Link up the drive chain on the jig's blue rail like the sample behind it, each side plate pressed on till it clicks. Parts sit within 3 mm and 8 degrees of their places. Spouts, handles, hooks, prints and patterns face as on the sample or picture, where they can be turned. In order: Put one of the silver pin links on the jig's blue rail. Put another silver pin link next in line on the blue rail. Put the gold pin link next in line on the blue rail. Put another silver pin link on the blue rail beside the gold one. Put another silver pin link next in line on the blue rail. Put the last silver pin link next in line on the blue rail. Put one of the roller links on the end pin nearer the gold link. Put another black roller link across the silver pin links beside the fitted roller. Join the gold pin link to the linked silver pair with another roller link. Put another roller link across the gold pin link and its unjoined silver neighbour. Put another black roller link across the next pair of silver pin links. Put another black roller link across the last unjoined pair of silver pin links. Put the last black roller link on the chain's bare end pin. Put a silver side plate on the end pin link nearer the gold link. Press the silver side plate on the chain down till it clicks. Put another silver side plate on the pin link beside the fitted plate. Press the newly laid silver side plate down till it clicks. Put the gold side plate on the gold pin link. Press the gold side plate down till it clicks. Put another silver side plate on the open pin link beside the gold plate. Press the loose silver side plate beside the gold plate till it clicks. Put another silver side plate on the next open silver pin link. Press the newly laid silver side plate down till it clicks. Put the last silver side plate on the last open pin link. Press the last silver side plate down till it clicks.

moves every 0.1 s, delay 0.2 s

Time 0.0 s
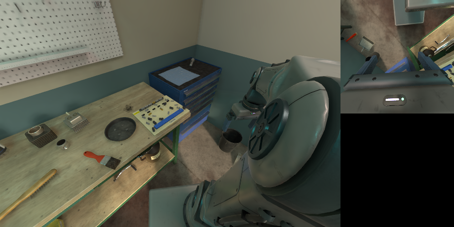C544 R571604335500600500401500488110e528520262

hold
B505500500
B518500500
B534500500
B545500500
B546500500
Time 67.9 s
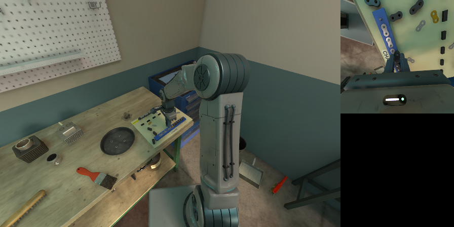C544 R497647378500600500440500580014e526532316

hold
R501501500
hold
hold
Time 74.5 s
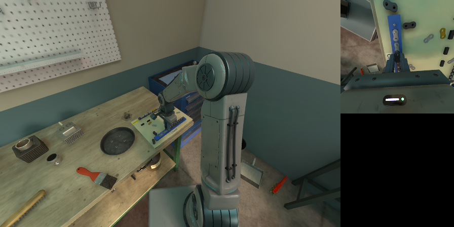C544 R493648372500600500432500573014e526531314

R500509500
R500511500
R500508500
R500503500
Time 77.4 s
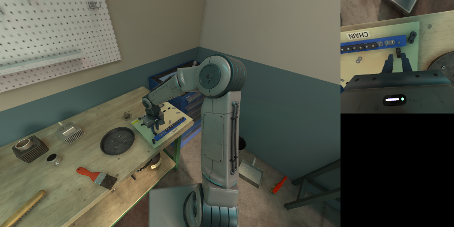C544 R474648367500600500428500431021e528536322

hold
hold
hold
R500506500
R500513500
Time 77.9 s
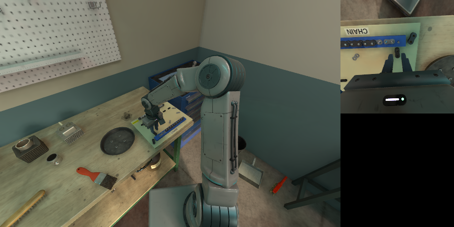C544 R474648367500600500430500428021e528536323

R500515500
R500513499
R501509500
R500506500500500500479
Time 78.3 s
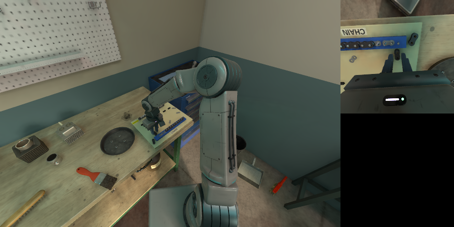C544 R474653367500600500430500428021e527538325

hold
hold
hold
R500499500
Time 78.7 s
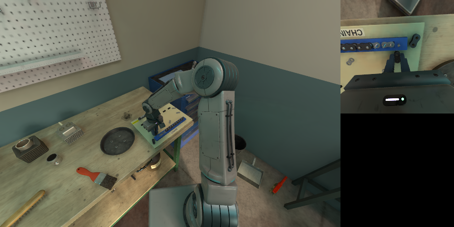C544 R474655367500600500430500428014e527539326

R500488500
R500477500501501500500
R502478499501505500500
R504487499500512500500
R506494500499521500500
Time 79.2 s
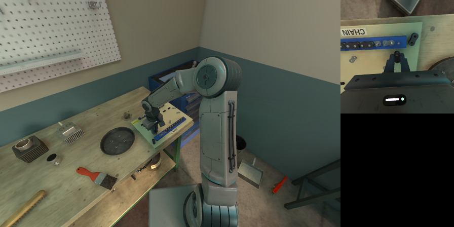C544 R474649367500600501429500429014e528536322

R508497500499529500500
R510498500500535500500e498495492
R512499500500540500500
R513499500500542500500
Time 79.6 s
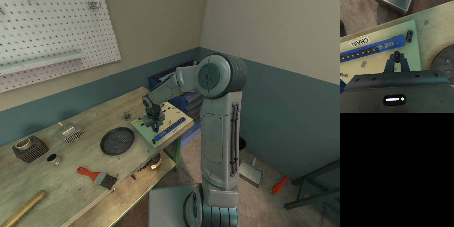C544 R477647367500600500410500457014e527533318

R512500499500543500500
R512501500500541500500
R511501500500539500500
R510501500500535500500
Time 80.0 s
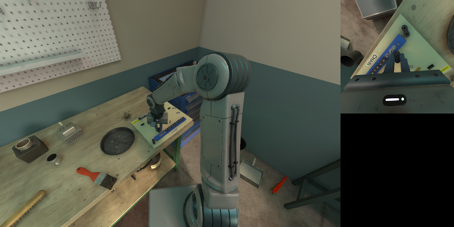C544 R482647366500600500402500518014e525531314

R508502500500530500500
R507502500500525500500
R506501500500520500500
R503500499500512500500
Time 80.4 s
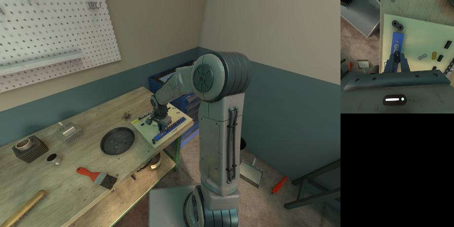C544 R486647367500600500421500562014e523530312

R501500500
hold
hold
R500502500
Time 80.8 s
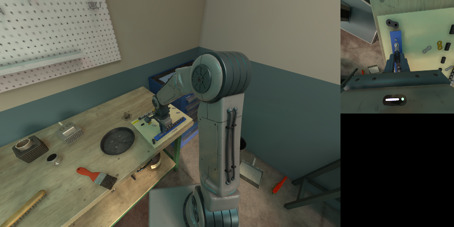C544 R487648366500600500432500573014e523530311

R500504500
R500505500
R500506500
R501510500
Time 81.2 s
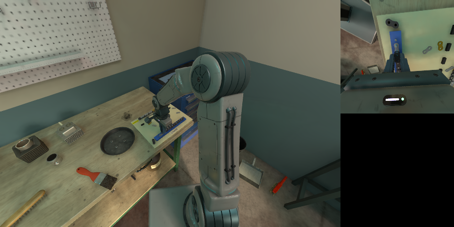C544 R487649366500600500431500573014e522530312

R501512500
R500508500
R500503499
hold
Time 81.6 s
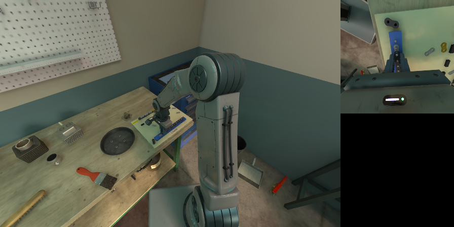C544 R487653366500600500431500573014e522532314

hold
R500502499500500500510
R500502499500500500507
hold
hold
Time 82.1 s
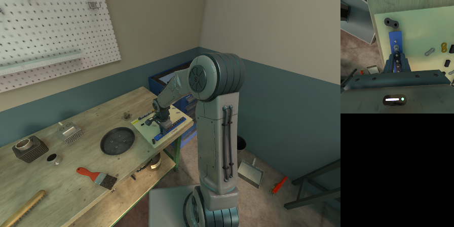C544 R487653366500600500431500573022e521532314

R500496501
R500489501
R499486498500496500500
R496488495500490500500e506496493
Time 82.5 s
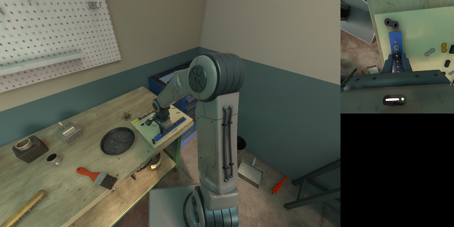C544 R487651366500600500431500573021e522531313

R492492492500482500500
R489495488500472500500
R485497484500464500485
R483498482500460500500
